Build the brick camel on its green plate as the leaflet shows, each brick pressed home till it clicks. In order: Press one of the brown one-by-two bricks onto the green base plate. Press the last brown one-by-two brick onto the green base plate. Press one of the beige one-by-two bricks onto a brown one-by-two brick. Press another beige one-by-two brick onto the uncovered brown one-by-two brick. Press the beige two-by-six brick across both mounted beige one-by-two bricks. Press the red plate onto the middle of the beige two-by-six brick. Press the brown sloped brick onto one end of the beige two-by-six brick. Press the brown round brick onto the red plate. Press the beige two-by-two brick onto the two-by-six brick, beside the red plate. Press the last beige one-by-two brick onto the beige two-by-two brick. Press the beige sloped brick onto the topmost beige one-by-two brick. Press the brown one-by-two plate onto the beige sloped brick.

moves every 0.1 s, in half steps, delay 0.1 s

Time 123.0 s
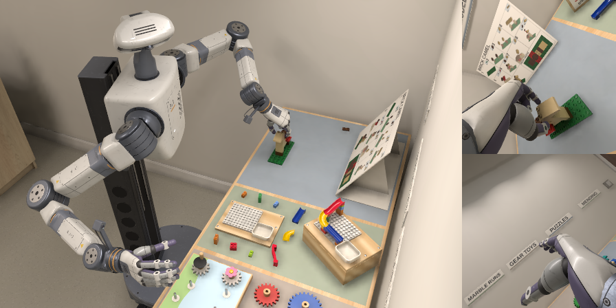C540 R452718416597491521516461409096t515488623i521606624m504606625r487607622l472604602e346737486 L536770601512595528409499541025t514481624i515426625m506456570r490459563l479461557e494699677

L500494500m500500504r500500502l500500502
L500480500m500500502r500500502
L500466500
L500460500l501500501
L500462500e496476504
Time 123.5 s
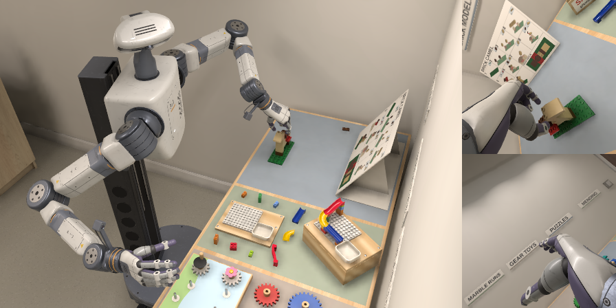C540 R452718416597491521516461409096t515488623i521606624m504606625r487607622l472604602e346737486 L536764601512595528409499541025t514481624i515426625m506456574r490460566l479461559e493697678

L500476500
hold
hold
hold
B500500495
B500500482
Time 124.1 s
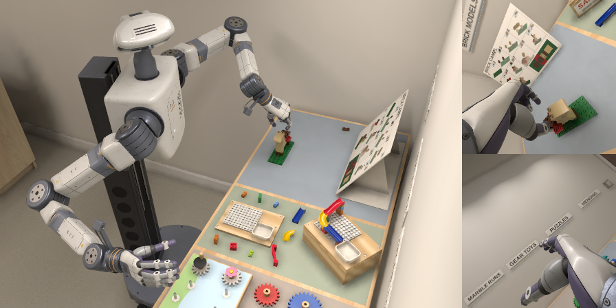C540 R452718416597491521516461409096t515488623i521606624m504606625r487607622l472604602e346737487 L536761601512595528409499542025t514481624i515426625m506456574r490460566l479461559e494694678

B500500467
B500500461
B500500470
B500500486
hold
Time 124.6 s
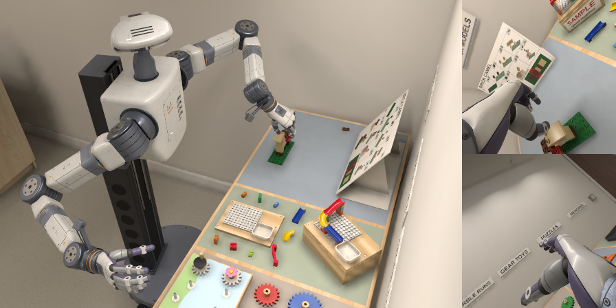C540 R436718412599491511507461408096t515488623i521606624m504606625r487607622l472604602e338737493 L540761588515595527414499551025t514481624i515426625m506456574r490460566l479461559e505694669

hold
hold
hold
hold
hold
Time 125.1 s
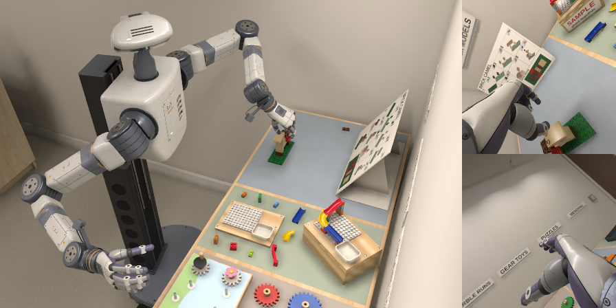C540 R437718412599491511507461408096t515488623i521606624m504606625r487607622l472604602e339737493 L540761588515595527414499551025t514481624i515426625m506456574r490460566l479461559e505694669

hold
Lt501502501i500497501
Lt500510502i499488502
Lt500520501i500481501
Lt500526499i500477499
Lt501521497i501481497
hold
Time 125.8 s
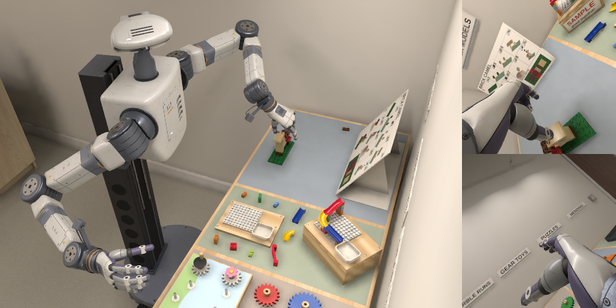C540 R437718412599491511507461408096t515488623i521606624m504606625r487607622l472604602e339737493 L540761588515595527414499551061t515505625i515402626m506456574r490460566l479461559e505694669

hold
hold
L521498515496486501500t500496501i500502501
L543498531490472504500t500485501i500511502
L553500538489466506500t500485499i500512501
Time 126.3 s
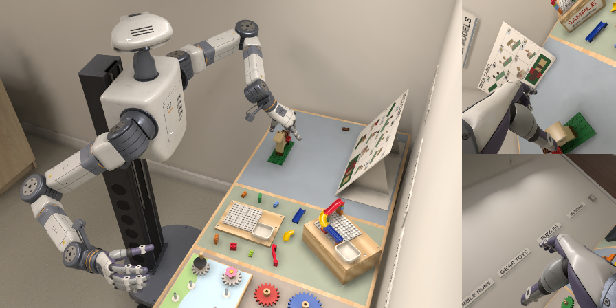C540 R437718412599491511507461408096t515488623i521606624m504606625r487607622l472604602e339737493 L542760590512596526411499545068t516509624i515397625m506456574r490460566l479461559e503695670

L554502539487464504500t500488496i500510500
L556502540489462503500t500491491i500505498
L554504542487462502500t500489484i500508488
L553506540487462502500t500489486i500511482
L553504540489464500500t501489492i501510485e497496503
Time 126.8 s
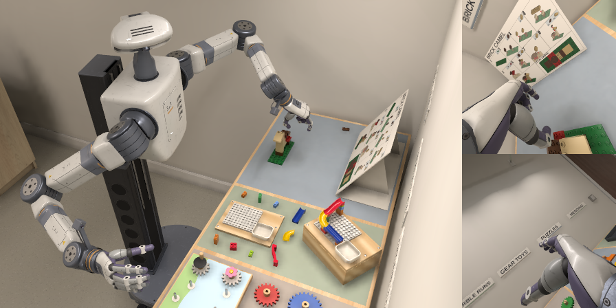C540 R437718412599491511507461408096t515488623i521606624m504606625r487607622l472604602e339737493 L556761600501599517401499513035t516487612i515417619m506456574r490460566l479461559e502696672

L553506540489464500500t501490498i501510493
L553506540487464499500t500496499i501510498
L553508540486462497500t500499499i501506499
L553510540487462496500i501504500
L553512540490464496500i500502500
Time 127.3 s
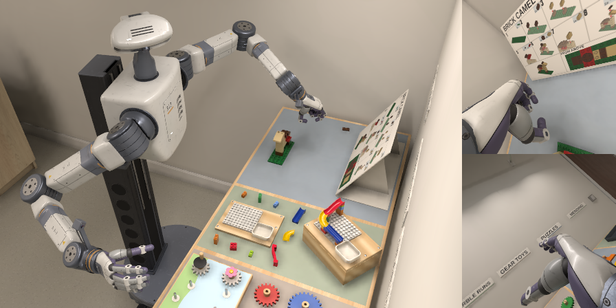C540 R437718412599491511507461408096t515488623i521606624m504606625r487607622l472604602e339737493 L570763611498600505402499479019t517477606i517431607m506456574r490460566l479461559e502697672

L553510540489464494500t500497500
L551512539489464494500t500499500i500501500
L551512539490462493500t500496499i501505498m500500499r500500499l500500499
L551514539490462493500t500499500i500502500m500501500r500501500l500501500e515502484
L551516539489464492500t501495499i501504499m500500498r500500498l500500499e514506483
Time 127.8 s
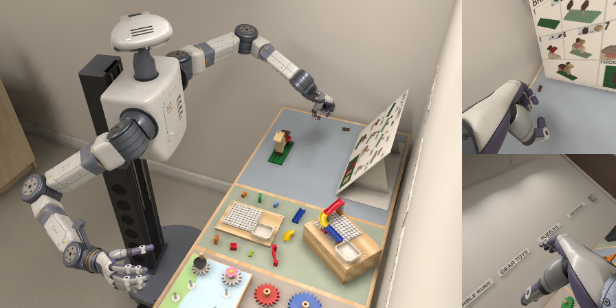C540 R437718412599491511507461408096t515488623i521606624m504606625r487607622l472604602e339738493 L584766621503600494415499447014t517474606i518435607m506456573r490460566l479461559e505699669

L551516539490464490500t500500501i499497501m500500501r500500501l500500501e517510480
L550520540491462492500
L549526539493462490500r500500501
L551526539491462489500i500499500
L551528539493464487500
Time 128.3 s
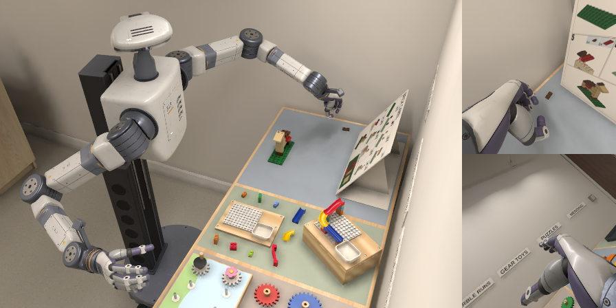C540 R437718412599491511507461408096t515488623i521606624m504606625r487607622l472604602e339738493 L598772631514598488438500422014t517474606i517432608m506457574r490460566l479461560e510703662

L549534539494464489500
L550544538496464487500
L550552535496464487500
L541560529497470489500
L530564524499476493500
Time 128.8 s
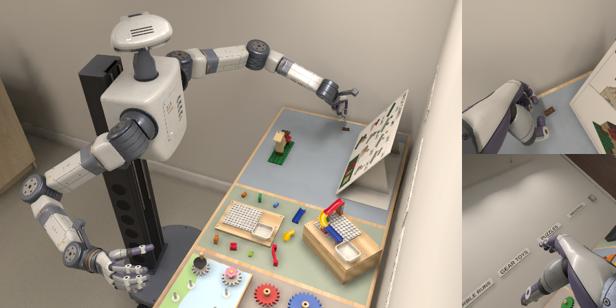C540 R437718412599491511507461408096t515488623i521606624m504606625r487607622l472604602e339737493 L612783641528596489466500406015t517474606i517432607m506457574r490460566l479461560e516713649

L517558514500486494500
L509544506500494497500
L501524501
L500508500
hold
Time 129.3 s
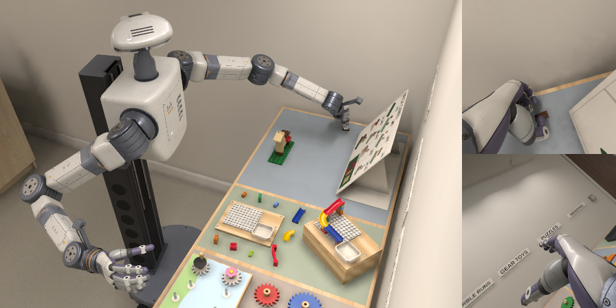C540 R437718412599491511507461408096t515488623i521606624m504606625r487607622l472604602e339737493 L615794644531595491474500403015t517474606i517432607m506457574r490460566l479461560e518719641

hold
L499518499
L499536499t501495500i501505500
L499540499e501516476
L499528499i500505500
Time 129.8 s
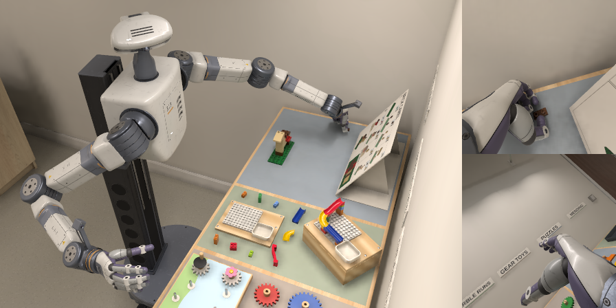C540 R437718412599491511507461408096t515488623i521606624m504606625r487607622l472604602e339737493 L615800644531595491474500403009t518470607i518436608m506457574r490460566l479461560e518722638

L500514500t500498500i500505500
Li500505500
Lt500498500i501505500
Lt499501500i500501500
Lt500497498i501503498m500500499r500500499l500500499
Lt500493496i501506496m500500497r500500497l501500497
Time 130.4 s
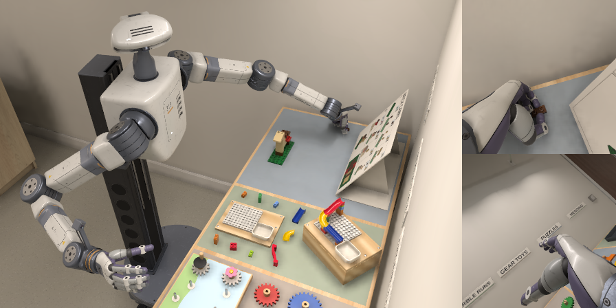C540 R437718412599491511507461408096t515488623i521606624m504606625r487607622l472604602e339737493 L615801644531595492474500403005t518469606i518441607m506457574r490460566l478461560e518723637

Lt501490495i502509495
L500502500m500500497r500500497l501499497
L500500500t501490496i502511495m500500497r500500497
L500482500m500500497r500500497l500500498
L499460499t500492496i501510495m500500497r500500497l500500498
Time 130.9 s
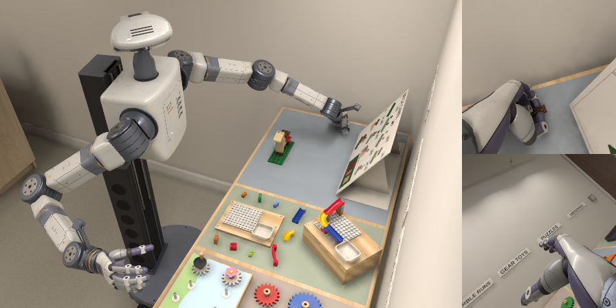C540 R437718412599491511507461408096t515488623i521606624m504606625r487607622l472604602e339737493 L615800643531595492474500403004t519467606i520441608m506456569r490460561l479460555e518722638

L490432493500502500500t500495497i500506497m500500497r500500497l500500498
L474414486t499496498m500500497l500499498
L453410477499504499500m500500497r500499498l500499498
L433420465497506500500t500494497i501507496m500500497r500499498l500499498e471446578
L419436457496506501500t501493496i501508496m500499498e465454570
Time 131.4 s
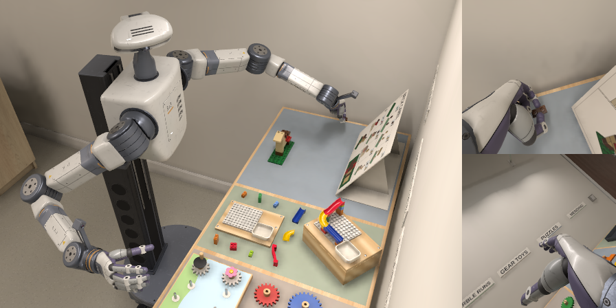C540 R437718412599491511507461408096t515488623i521606624m504606625r487607622l472604602e339737493 L606780639532594490472500404004t518467607i519441608m507456564r490459558l478459552e513709656

L412446453496506501500t501492495i501509495r500499499l500499499e464466560
L408456452496506501500t501491495i502510494m500499499e468474550
L406464450496506501500t500490494i502511494r499499499
L402470449496508501500r499499499
L402472449496508501500r500498499
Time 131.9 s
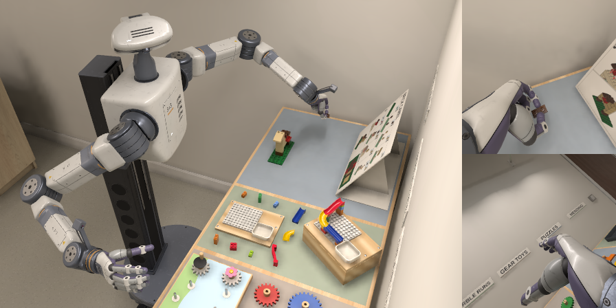C540 R437718412599491511507461408096t515488623i521606624m504606625r487607622l472604602e338738493 L582768626531594485466497406004t519467607i519441608m506455563r490458556l478458551e504703669

L400480447497508503500
L400484445497508503500
L400488445496508501500e492494509
L400492447496506501500
L403496450497506503500
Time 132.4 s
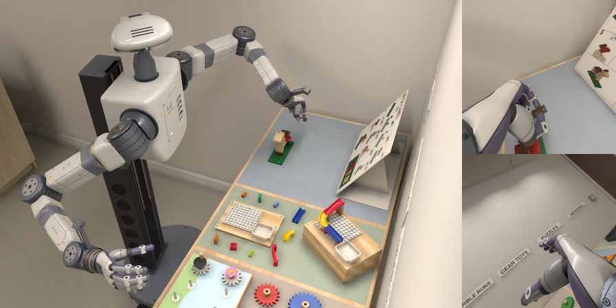C540 R437718412599491511507461408096t515488623i521606624m504606625r487607622l472604602e339737493 L555763612530593481460494408004t519467607i518441608m506455563r490457556l478458551e501702673

L412502453497506503500
L426508458497506503500
L440514467497506503500
L462520479t500491495i502509494
L479522490t499495497i501506496e507504493
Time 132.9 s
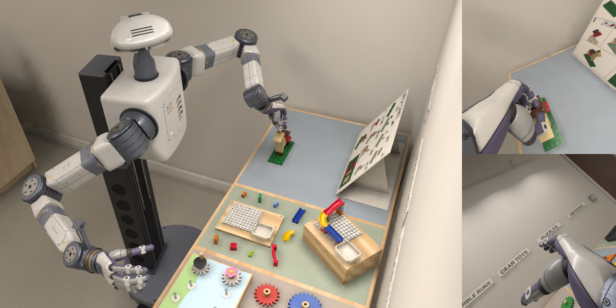C540 R437718412599491511507461408096t515488623i521606624m504606625r487607622l472604602e339737493 L538765603528593478456492411004t519467607i518441608m506455563r490457556l478458551e503704671

L493516496t500496497i501505497
hold
hold
hold
L501500501494506500500
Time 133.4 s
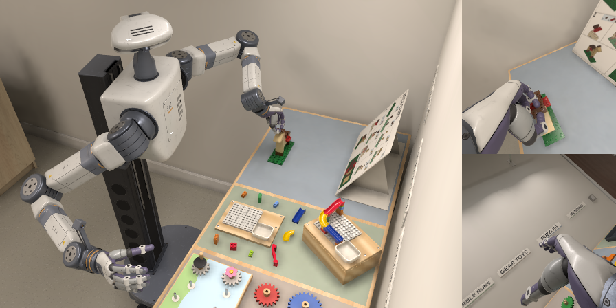C540 R437718412599491511507461408096t515488623i521606624m504606625r487607622l472604602e339737493 L536768602527593477456491411004t519467607i518441608m506455563r490457556l478458551e504705669

L501500504492512500500
L500502503492512500500
L499504501494510500500
hold
hold
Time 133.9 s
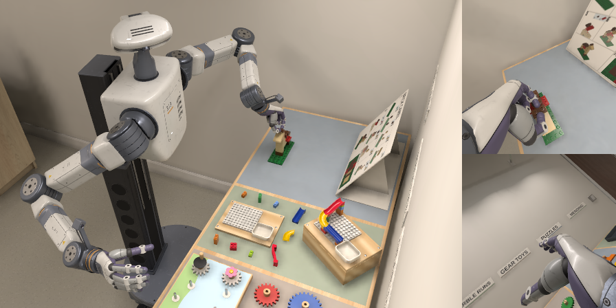C540 R437718412599491511507461408096t515488623i521606624m504606625r487607622l472604602e339737493 L536768602525592470449486415004t519467607i518441608m506455563r490457556l478458551e499705674

hold
L501500501501500499500
L503500500
L503502500
L501502499
L500504500
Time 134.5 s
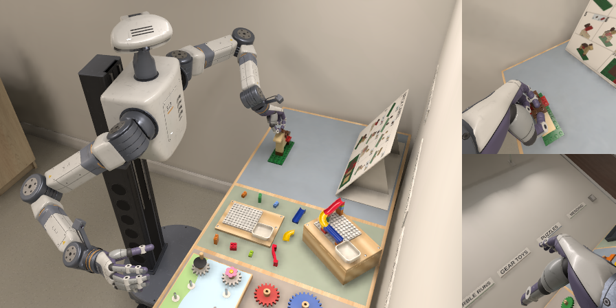C540 R437718412599491511507461408096t515488623i521606624m504606625r487607622l472604602e339737493 L537768602526592471449487415004t519467607i518441608m506455563r490457556l478458551e499705674

L500506500
L500510500
L500512500
L500514500t499496498i501506497
L499518501t498495498i501507497
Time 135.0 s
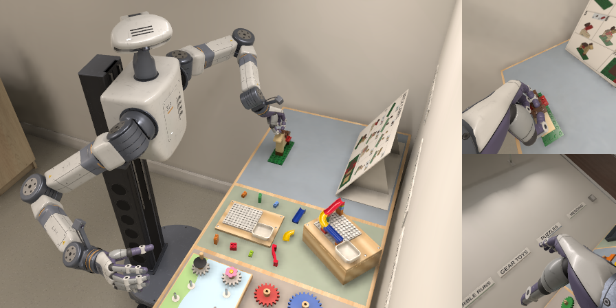C540 R437718412599491511507461408096t515488623i521606624m504606625r487607622l472604602e339737493 L537770602526592470448487415004t519467606i518441608m506455563r490457556l478458551e500705674

Lt498494497i501508496
Lt499493497i502509496
L500508500t500491496i502509497
Li502510496
Lt500493497i501507498
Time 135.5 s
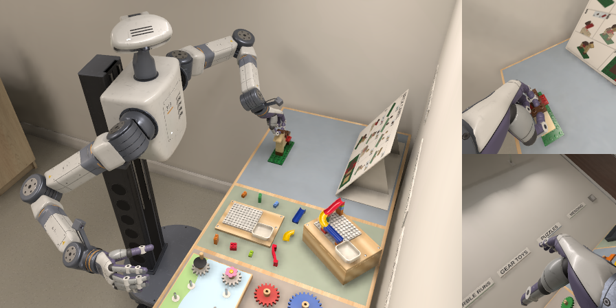C540 R437718412599491511507461408096t515488623i521606624m504606625r487607622l472604602e339737493 L537771602526592471449487415004t519467606i519442606m506455563r490457556l478458551e500706674

L503504500t500498499i500503499
L501498499t500501500i500499500
L503496500t499503501i499497500
L500494500
L500490500t500502500
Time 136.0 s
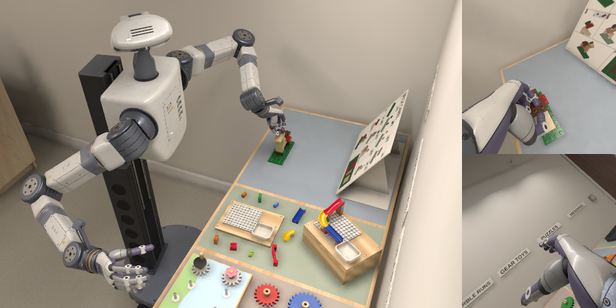C540 R437718412599491511507461408096t515488623i521606624m504606625r487607622l472604602e339737493 L537771602526592471449487415006t519469606i519440607m506455563r490457556l478458551e500706673

L500484500t500500499
L500482500i500499500m500500501r500501501l500500501
L500484500t499495500i500503501m500501512r500503510l501503509
L500488500r500503510
L500492500t499496500i500504501
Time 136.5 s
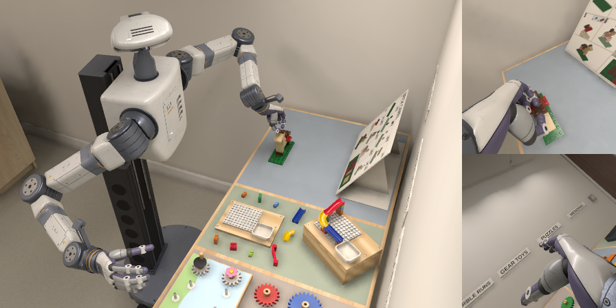C540 R437718412599491511507461408096t515488623i521606624m504606625r487607622l472604602e339737493 L537767602526592471448487415004t518468606i518440607m507457570r490459562l479460556e499704674

L500498500t499497500i500504501
Lt500498500i501505500
L500504500t500498500i501505500
L500504500t500501499i500501499
L500504500t500497498i500504498m500500499r500500499l500500499
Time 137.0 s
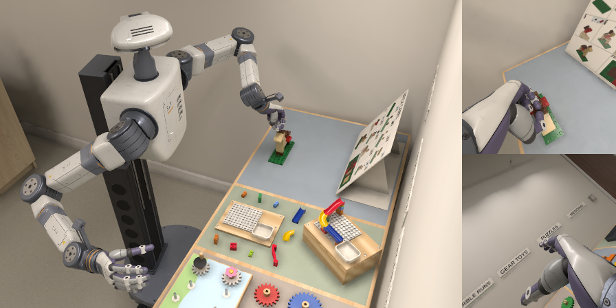C540 R437718412599491511507461408096t515488623i521606624m504606625r487607622l472604602e339737493 L537766602526592471448487415000t517464607i519446608m507456574r490460566l479461560e499704674

L500504500t500497500i500502500m499500500r500500501l500500499
Ll501500500
L500504500t500497501m500500501r500500501l500500501
L500506500t500496500i500501500
L500510500t500499499i500503499r500500499
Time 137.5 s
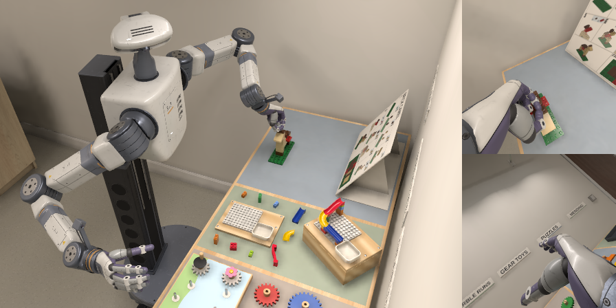C540 R437718412599491511507461408096t515488623i521606624m504606625r487607622l472604602e339737493 L537767602526592471449487415000t517460607i519448608m506456574r490460567l479461560e499705674

L500512500t501498498i501504498m500500497r500500497l500500498
L500518500t501497498i501505498
L500518500t501492496i502507496m500500497r500500497l501500497
L499516499t501489494i502509495m500500497r500500497l501499497
L499516499m500500497r500500497
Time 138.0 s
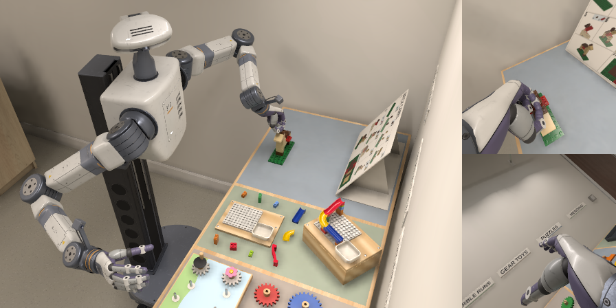C540 R436718412599491511507461408096t515488623i521606624m504606625r487607622l472604602e339737493 L537769602527592470449488415000t518461606i520450606m506456571r490460563l479461557e499706674

L499516499m500500497r500500497l501500498
Lm500500497r500500497l500500498
Lm500500497l500500498
L499514499m500500497r500499497l500500498
L499506499m500500497l500499498e503494500
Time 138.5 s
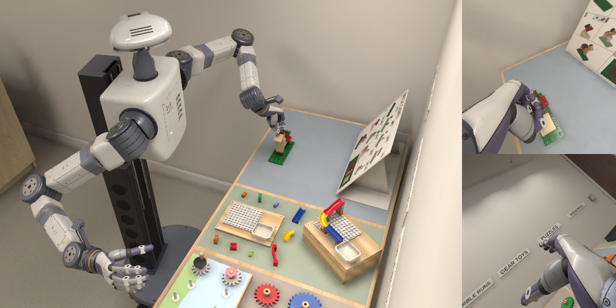C540 R436718412599491511507461408096t515488623i521606624m504606625r487607622l472604602e339737493 L537769602527592471449488415000t518460605i520450606m507456566r491460559l479460554e499706674

L499496499
L499492499m500499498r499499499l500499499
L499484499
L500462500t500498500i500500498m500500502r500500501l500500501
L501442501t498512503i498483502m500500504r500501504l500501503
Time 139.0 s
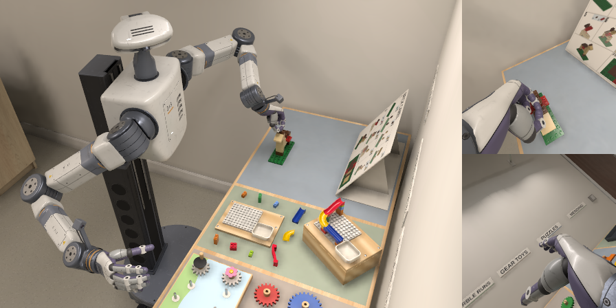C540 R437718412599491511507461408096t515488623i521606624m504606625r487607622l472604602e339737493 L537766602526592471448487415000t518460606i519450607m507455563r490459557l478459552e499704674

L503426506t497523503i496473502m500502508r500501508l501502507
L502422510t498523502m500501508
L503432514i498486500e486470514
L506448514t500506499m499499503r500500502l500500502e487476513
L503472508l500500501e490488507
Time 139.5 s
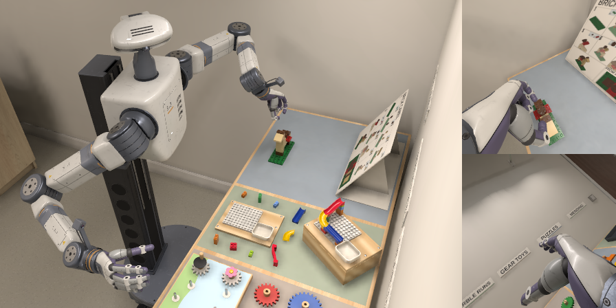C540 R437718412599491511507461408096t515488623i521606624m504606625r487607622l472604602e339737493 L537748604526592471449487415030t515484609i516422609m507457573r490460565l479461559e496697678

Lm500500501r500500501e496496501
L500500500
hold
hold
hold
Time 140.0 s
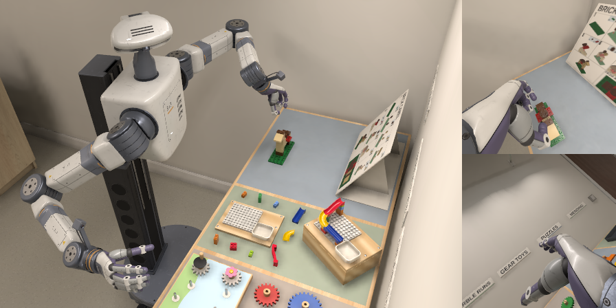C540 R437718412599491511507461408096t515488623i521606624m504606625r487607622l472604602e339737493 L538746605526592471448487415032t515485608i516421609m506456574r490460566l479461560e496696678

hold
hold
hold
hold
hold
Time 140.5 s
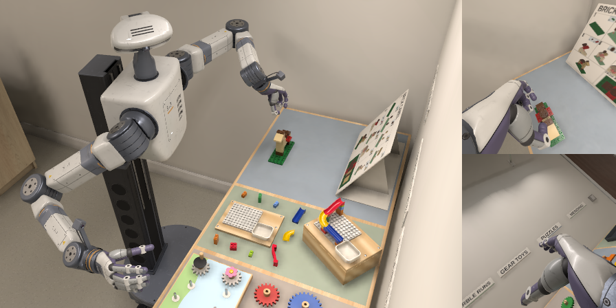C540 R437718412599491511507461408096t515488623i521606624m504606625r487607622l472604602e339737493 L538746605526592471448487415032t515485608i516421609m506456574r490460566l479461560e496696678

done
